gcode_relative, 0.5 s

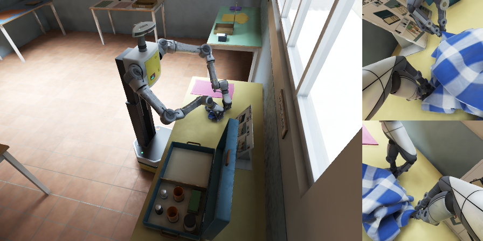R 685 17 70, 1 0 -100, 89 46 1, 0, tips 17 42 135, 26 54 136, 6 53 136, -11 52 132. L 713 177 23, 1 1 -100, -65 76 0, 0, tips 19 -52 133, 28 -59 137, 5 -43 130, -11 -51 132. Base. Camera 933 -1256 1326, -30 63 -71, 92 38 -5

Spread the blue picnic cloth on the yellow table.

T1 G91 G1 X-0.4 Y0.3 Z0.3
T2 G91 G1 X0.7 Y11.0 Z46.4
